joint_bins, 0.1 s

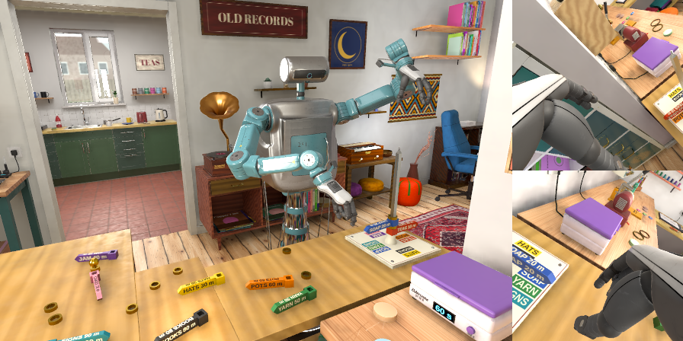R joints 58 37 -55 91 45 -65 50, 586 -167 137, 0 26 -97, 100 1 0, 31, tips 15 15 124, 15 78 125, 6 44 74. L joints 125 48 -77 101 87 -99 52, 468 229 495, 0 0 -100, -100 0 0, 96, tips 15 12 123, 21 -106 124, 4 -106 125. Torso joints 383. Base. Camera 1305 -796 559, -88 39 -26, 41 91 -3

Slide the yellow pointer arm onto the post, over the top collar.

128 136 125 131 126 125 121 77 128 128 128 129 131 128 128 128 128 128 128 128 128 128 128 128 255 128 128 128 128 128 128 128 128 128 128 128 128 128
